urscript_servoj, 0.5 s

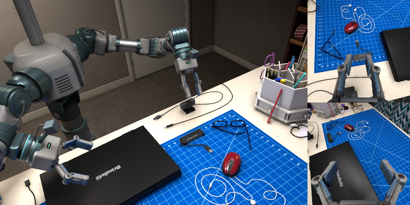R joints 2 56 39 138 -97 85 8, 398 -353 232, 74 36 -56, 43 -90 -2, 96. L joints 69 32 -47 101 -107 79 4, 577 62 185, 38 -56 -74, -80 -60 4, 32. Torso joints 362. Camera 745 -662 721, -33 72 -61, 93 34 -11
servoj([0.0388, 0.9755, 0.6824, 2.4141, -1.6962, 1.4801, 0.1371]) # right
rq_move(0) # right
servoj([1.2011, 0.5620, -0.8216, 1.7575, -1.8671, 1.3806, 0.0733]) # left
rq_move(171) # left
set_torso([0.362])

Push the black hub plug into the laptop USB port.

servoj([0.0395, 0.9756, 0.6823, 2.4159, -1.6953, 1.4799, 0.1386]) # right
servoj([1.2645, 0.2871, -1.0177, 1.4371, -2.0903, 1.3985, 0.2181]) # left
rq_move(175) # left
